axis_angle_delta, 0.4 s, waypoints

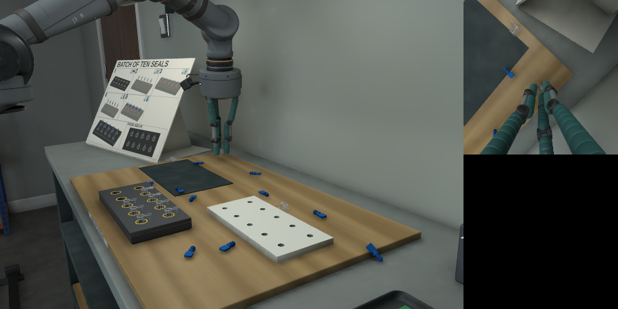R 677 91 41, 2 12 -99, 9 99 12, 15. Base. Camera 223 -794 278, 47 85 -25, 87 -49 -4

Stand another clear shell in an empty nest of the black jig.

position: -0.6 -1.5 0.4; rotation: -0.02 0.01 1.00 21.4; gripper: 1.2
